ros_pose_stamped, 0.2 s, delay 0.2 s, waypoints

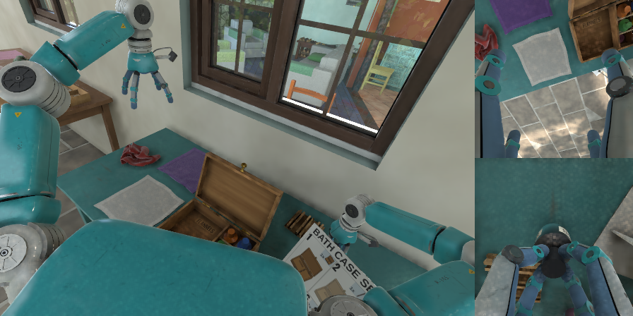R 422 -401 100, 1 0 -100, -35 94 0, 19, tips 0 -17 123, 16 0 123, 0 15 124, -16 0 123. L 500 282 506, 0 0 -100, 0 -100 0, 126, tips 0 73 123, 73 0 123, 0 -73 123, -73 0 123. Base. Camera -104 -91 811, 78 10 -61, 20 -97 10
right_pose: {position: {x: 0.4221, y: -0.4007, z: 0.1001}, orientation: {x: -0.175, y: 0.984, z: -0.001, w: 0.006}}
right_gripper: {position: 0.0188}
right_thumb: {thumb_x: 0.0000, thumb_y: -0.0168, thumb_z: 0.1234}
right_index: {index_x: 0.0163, index_y: 0.0000, index_z: 0.1234}
right_middle: {middle_x: 0.0000, middle_y: 0.0154, middle_z: 0.1237}
right_ring: {ring_x: -0.0161, ring_y: 0.0000, ring_z: 0.1225}
left_pose: {position: {x: 0.4996, y: 0.2817, z: 0.5061}, orientation: {x: -1.000, y: -0.001, z: 0.002, w: 0.000}}
left_gripper: {position: 0.1261}
left_thumb: {thumb_x: 0.0000, thumb_y: 0.0727, thumb_z: 0.1231}
left_index: {index_x: 0.0728, index_y: 0.0000, index_z: 0.1231}
left_middle: {middle_x: 0.0000, middle_y: -0.0728, middle_z: 0.1231}
left_ring: {ring_x: -0.0728, ring_y: 0.0000, ring_z: 0.1231}
base: {forward: 0.0000, left: 0.0000, turn_left: 0.000}

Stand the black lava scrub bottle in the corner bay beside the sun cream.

right_pose: {position: {x: 0.4225, y: -0.3997, z: 0.1358}, orientation: {x: -0.175, y: 0.984, z: -0.001, w: 0.006}}
right_gripper: {position: 0.0045}
right_thumb: {thumb_x: 0.0000, thumb_y: -0.0026, thumb_z: 0.1162}
right_index: {index_x: -0.0049, index_y: 0.0000, index_z: 0.1116}
right_middle: {middle_x: 0.0020, middle_y: -0.0066, middle_z: 0.1117}
right_ring: {ring_x: 0.0012, ring_y: 0.0000, ring_z: 0.1127}
left_pose: {position: {x: 0.4999, y: 0.2816, z: 0.5063}, orientation: {x: -1.000, y: 0.000, z: 0.000, w: 0.000}}
